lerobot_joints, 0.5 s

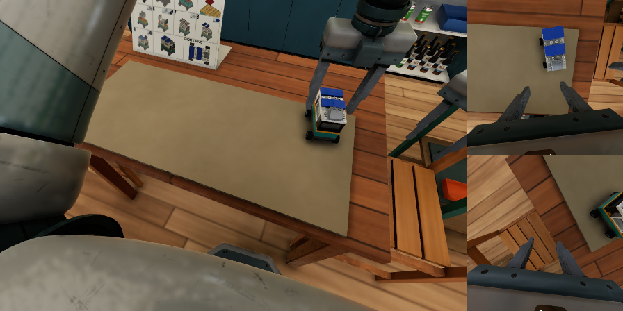R joints 103 62 -98 114 -83 91 -83, 533 -361 115, 0 0 -100, 71 70 0, 60. L joints 115 4 -100 95 114 -80 92, 516 -101 195, 1 0 -100, 10 -100 0, 80. Torso joints 553. Base. Camera 123 16 515, 52 15 -84, 27 -96 0
{"right_j1.pos": 103.4, "right_j2.pos": 62.2, "right_j3.pos": -98.1, "right_j4.pos": 114.3, "right_j5.pos": -83.2, "right_j6.pos": 90.7, "right_j7.pos": -83.0, "right_grip.pos": 47, "left_j1.pos": 115.4, "left_j2.pos": 3.6, "left_j3.pos": -100.0, "left_j4.pos": 94.7, "left_j5.pos": 114.2, "left_j6.pos": -80.2, "left_j7.pos": 92.4, "left_grip.pos": 63, "t1.pos": 553.3, "forward.pos": 0.0, "left.pos": 0.0, "turn_left.pos": 0.0}

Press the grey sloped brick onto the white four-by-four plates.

{"right_j1.pos": 103.4, "right_j2.pos": 62.2, "right_j3.pos": -98.1, "right_j4.pos": 114.2, "right_j5.pos": -83.2, "right_j6.pos": 90.7, "right_j7.pos": -83.1, "right_grip.pos": 47, "left_j1.pos": 118.6, "left_j2.pos": 8.0, "left_j3.pos": -98.2, "left_j4.pos": 103.9, "left_j5.pos": 116.7, "left_j6.pos": -80.1, "left_j7.pos": 97.0, "left_grip.pos": 63, "t1.pos": 552.3, "forward.pos": 0.0, "left.pos": 0.0, "turn_left.pos": 0.0}
